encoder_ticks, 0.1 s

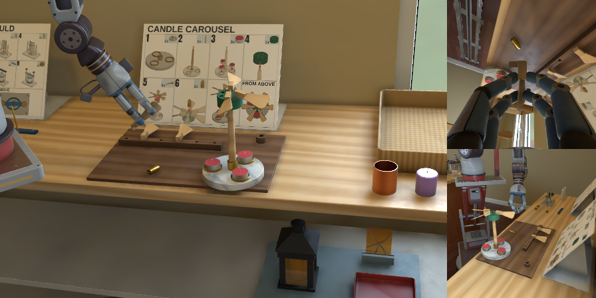R joints -38 43 134 -112 30 73, 562 181 158, 48 -22 -85, 26 96 -10, 9, tips 18 -11 147, 18 14 147, -18 9 147, -18 -8 146. Torso joints 600. Base. Camera 59 -1078 731, 44 77 -45, 85 -52 -7
1614,2534,3568,773,2392,2875,9,18,-11,147,18,14,147,-18,9,147,-18,-8,146,600,0,0,2048

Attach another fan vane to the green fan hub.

1578,2543,3573,854,2500,3003,0,18,-4,144,18,2,143,-18,1,143,-18,-1,143,600,0,0,2048
